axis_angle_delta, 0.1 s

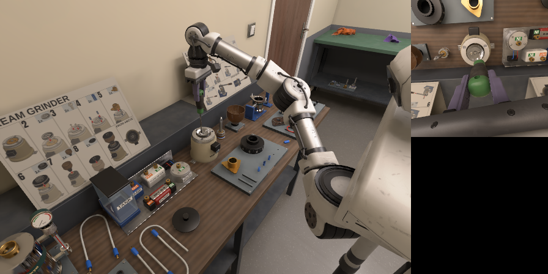R 798 -147 291, 0 0 -100, -16 99 0, 31. Base. Camera 262 440 697, 52 -60 -61, -76 -64 -2

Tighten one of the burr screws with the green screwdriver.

position: 0.0 0.0 0.0; rotation: 0.01 0.01 1.00 32.5; gripper: 2.2
base: 0.0 0.0 0.0
